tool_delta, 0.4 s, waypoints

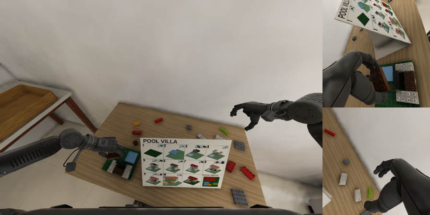R 372 413 299, 0 100 1, -26 -1 97, 69, tips 15 5 125, 24 89 126, 6 89 125, -10 40 66, -22 39 59. L -248 583 204, 0 100 0, -98 0 -19, 58, tips 15 -9 125, 24 -82 125, 6 -82 126, -10 -43 56, -22 -42 51. Base. Head 0 47. Camera 725, 0 73 68, 100 0 0

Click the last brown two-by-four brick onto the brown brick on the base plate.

R500500500500500500499t500501500i500500500m500501500r500500500l500500499 L535505546500500535485t501478498i499511499m499510498r500500500l501500500 B500500500
